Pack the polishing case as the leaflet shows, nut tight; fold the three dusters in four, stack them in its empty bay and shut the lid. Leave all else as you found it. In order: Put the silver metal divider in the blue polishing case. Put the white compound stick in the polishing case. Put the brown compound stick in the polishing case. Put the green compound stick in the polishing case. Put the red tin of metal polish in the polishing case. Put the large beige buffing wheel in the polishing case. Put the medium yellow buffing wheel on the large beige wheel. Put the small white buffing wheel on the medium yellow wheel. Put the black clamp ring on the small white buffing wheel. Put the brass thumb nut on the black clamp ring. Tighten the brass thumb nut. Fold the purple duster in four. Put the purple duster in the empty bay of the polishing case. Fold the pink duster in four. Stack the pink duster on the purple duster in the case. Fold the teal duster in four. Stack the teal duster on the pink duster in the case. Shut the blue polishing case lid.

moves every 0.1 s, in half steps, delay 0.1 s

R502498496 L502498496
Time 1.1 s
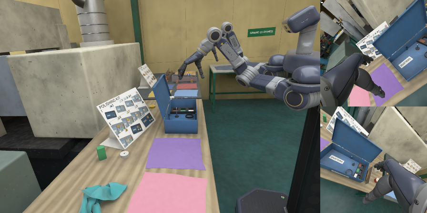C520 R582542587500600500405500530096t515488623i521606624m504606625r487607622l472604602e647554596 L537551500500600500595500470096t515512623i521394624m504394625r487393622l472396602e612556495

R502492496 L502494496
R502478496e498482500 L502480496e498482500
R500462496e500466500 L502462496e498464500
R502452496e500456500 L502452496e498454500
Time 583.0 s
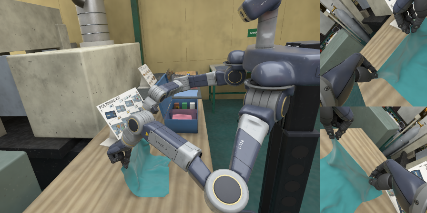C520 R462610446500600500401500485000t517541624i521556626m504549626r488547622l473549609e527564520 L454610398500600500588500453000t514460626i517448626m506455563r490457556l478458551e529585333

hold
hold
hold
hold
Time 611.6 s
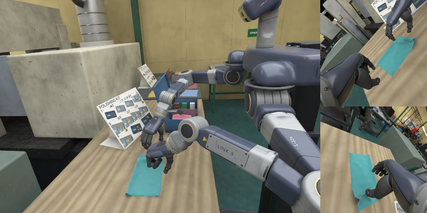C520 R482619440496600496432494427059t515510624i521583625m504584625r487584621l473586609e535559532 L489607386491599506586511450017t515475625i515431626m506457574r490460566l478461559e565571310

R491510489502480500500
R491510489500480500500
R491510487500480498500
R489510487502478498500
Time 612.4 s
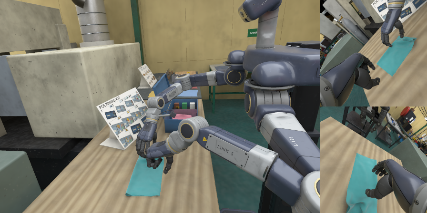C520 R477624435498600498458497409059t515510624i521583625m504584625r487584621l473586609e530564524 L489607386491599506586511450017t515475625i515431626m506457574r490460566l478461559e565571310

R489512487502480500500
R489512489502480500500e488510471
R491518491500482500500e488512471
R491526491500484500500
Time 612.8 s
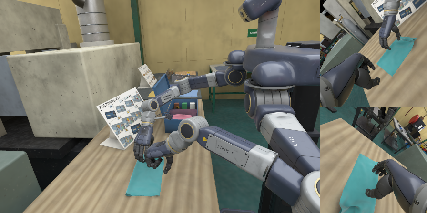C520 R474627432499600499473499404059t515510624i521583625m504584625r487584621l473586609e527567518 L489607386491599506586511450017t515475625i515431626m506457574r490460566l478461559e565571310

R493534492500486500500
R492536494500488500500
R496534496500492500500
R496530496500494500500
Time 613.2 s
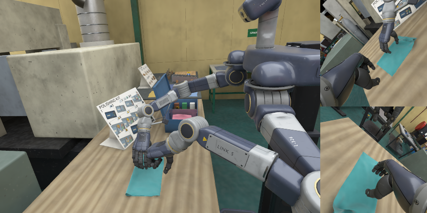C520 R471634430500600499484499401059t515510624i521583625m504584625r487584621l473586609e526572512 L489607386491599506586511450017t515475625i515431626m506457574r490460566l478461559e565571310

R496524498500496500500
R498518498500496502500
R500510500
hold
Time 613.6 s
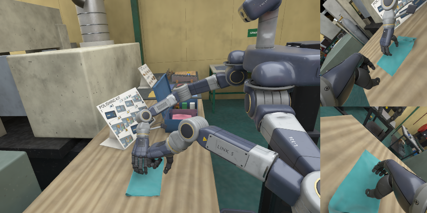C520 R470640429500600499488499401059t515510624i521583625m504584625r487584621l473586609e526576508 L489607386491599506586511450017t515475625i515431626m506457574r490460566l478461559e565571310

R502498502500500500500
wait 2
R504502500
R504506502
R504510502
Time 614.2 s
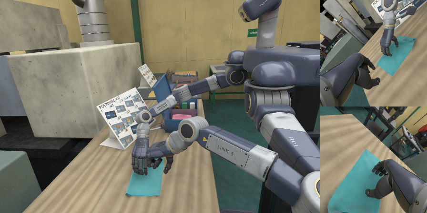C520 R470640429500600499488499401059t515510624i521583625m504584625r487584621l473586609e526576508 L489607386491599506586511450017t515475625i515431626m506457574r490460566l478461559e565571310

R502512502
R502512502e497502492
R504512502500500498500e498500494
R504510502
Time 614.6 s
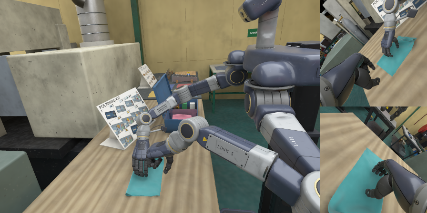C520 R470643429500600499488499401059t515510624i521583625m504584625r487584621l473586609e526577507 L489607386491599506586511450017t515475625i515431626m506457574r490460566l478461559e565571310

R504510502
hold
hold
Rt500501500
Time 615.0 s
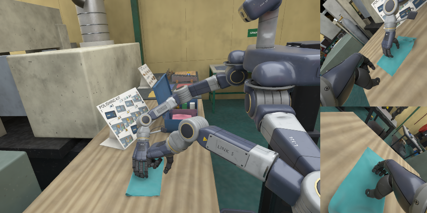C520 R471645429500600499488499401059t515510624i521583625m504584625r487584621l473586609e526577506 L489607386491599506586511450017t515475625i515431626m506457574r490460566l478461559e565571310

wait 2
Rt500506500i500495500m500495500r500495500l500494500
hold
Ri500495500r500495500l500495500
Rt500505500i500495500m500495500r500495500l500495500
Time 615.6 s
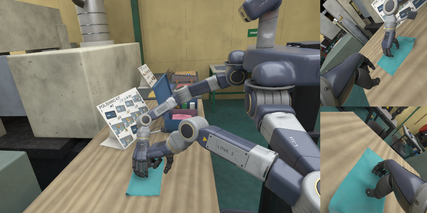C520 R470645429500600499488499401053t515512624i521580625m504580625r487580621l473580609e526577506 L489607386491599506586511450017t515475625i515431626m506457574r490460566l478461559e565571310

Rt500505500i500495500r500495500l500494500
Ri500495500m500496500r500495500
Rt500505500i500495500m500496500r500495500l500495500
Rt500505500i500496500m500496500r500495500l500495500
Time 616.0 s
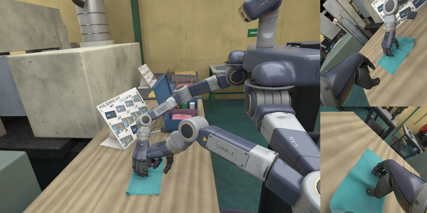C520 R470645429500600500488500401046t515514624i521574625m504575625r487574622l473575609e526577506 L489607386491599506586511450017t515475625i515431626m506457574r490460566l478461559e565571310

Rt500505500i500495500m500496500r500495500l500495500
Rt500505500i500495500m500496500r500495500l500495500
Rt500506500m500496500r500495500l500495500
Ri500495500m500496500r500495500l500495500
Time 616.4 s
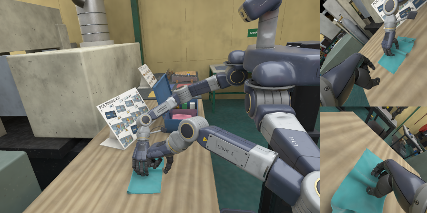C520 R470645429500600500488500401038t515517624i521569625m504571625r487568621l472568609e526577506 L489607386491599506586511450017t515475625i515431626m506457574r490460566l478461559e565571310

Rt500506500i500495500m500496500r500495500l500495500
Rt500506500i500495500m500496500r500495500l500495500
Rt500507500i500495500m500496501r500495500l500495500
Rt501507500i500495500m500496501r500495500l500495500
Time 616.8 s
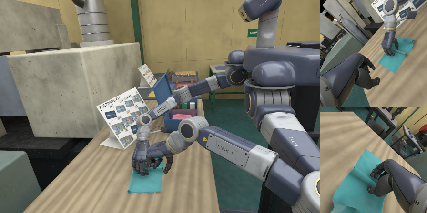C520 R470644429500600500488500401029t514521625i521564625m504566625r487562622l472562609e526577506 L489607386491599506586511450017t515475625i515431626m506457574r490460566l478461559e565571310

Rt501507500i500495500m500495500r500495500l500495500
Rt501508500i500494500m500494500r500495500l500495500
Rt500508500i500494500m500494500r500495500l500495500
Rt500508500i500494500m500495500r500495500l500495500
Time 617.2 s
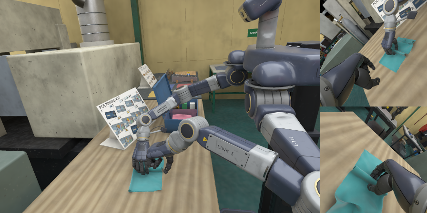C520 R470644429500600500488500401017t515527625i521558626m504560626r487556622l472556609e526577506 L489607386491599506586511450017t515475625i515431626m506457574r490460566l478461559e565571310

Rt500508500i500494500m500494500r500495500l500495500
Rt500504499i500493499m500494500r500494500l501495500
Ri500492498m500494499
Ri500492498m500493499
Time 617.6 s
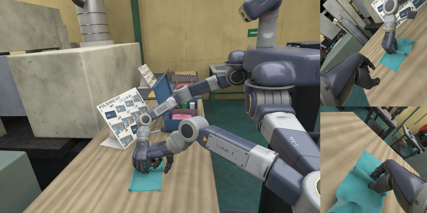C520 R470644429500600499488499401010t515529626i521553626m504554626r487549622l472550609e526577506 L489607386491599506586511450017t515475625i515431626m506457574r490460566l478461559e565571310

Rm500493499
Rt500507499i499497499m500498499
Rt501516496i499494498m500497498
Rt502523493i498491496m501497497
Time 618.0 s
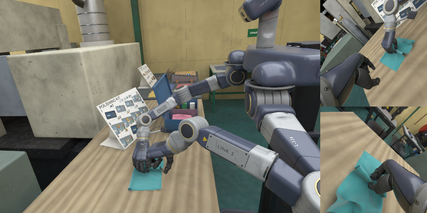C520 R470644429500600499488499401004t515530625i521549625m504549625r487548622l473549609e526577506 L489607386491599506586511450017t515475625i515431626m506457574r490460566l478461559e565571310

Rt503527490i498488495m501495497
hold
hold
Ri502487495m500494498
hold
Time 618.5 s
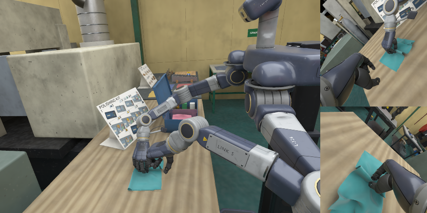C520 R471644429500600499488499401001t514533625i517549625m505549625r487548622l473549609e526577506 L489607386491599506586511450017t515475625i515431626m506457574r490460566l478461559e565571310

Rm500494497
Rt502527490m500493496
hold
hold
hold
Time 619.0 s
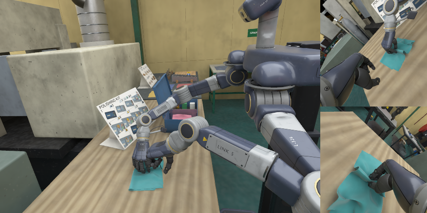C520 R470644429500600499488499401000t515533625i526547624m504550625r487548622l473549609e526577506 L489607386491599506586511450017t515475625i515431626m506457574r490460566l478461559e565571310

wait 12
R504498502
R506492502
R504484504
R504476504
R502470502
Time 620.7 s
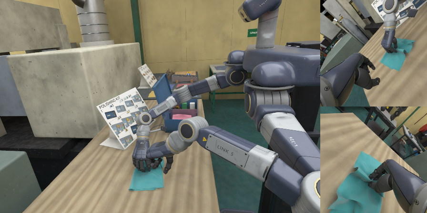C520 R471642429500600499488499401000t516533625i526547625m504550625r487548622l473549609e526577507 L489608386491599506586511450017t515475625i515431626m506457574r490460566l478461559e565571310

R502466502
R504464502
R504462504e494476508
R502460504
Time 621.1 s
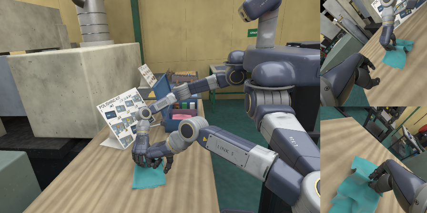C520 R471635429501600499488499401000t516533625i526547625m504550625r487548622l473549609e525574509 L489607386491599506586511450017t515475625i515431626m506457574r490460566l478461559e565571310

R502460502
R504460502
R504460502
R504460502
